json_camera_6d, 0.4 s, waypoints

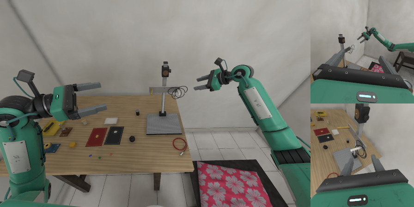R 247 -113 641, -63 8 78, 40 -82 41, 57. L -189 -28 375, 89 -24 39, 45 67 -60, 110. Camera 722, 0 -76 -65
{"right": {"position": [0.247, -0.113, 0.641], "rotation": [-0.668, -0.571, -0.478, 0.403, -0.817, 0.413], "gripper": 0.057}, "left": {"position": [-0.189, -0.028, 0.375], "rotation": [0.115, -0.705, -0.699, 0.447, 0.666, -0.598], "gripper": 0.110}}

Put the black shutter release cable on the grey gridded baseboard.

{"right": {"position": [0.240, -0.099, 0.700], "rotation": [-0.738, -0.507, -0.446, 0.287, -0.834, 0.472], "gripper": 0.057}, "left": {"position": [-0.189, -0.028, 0.375], "rotation": [0.115, -0.705, -0.700, 0.446, 0.666, -0.597], "gripper": 0.110}}
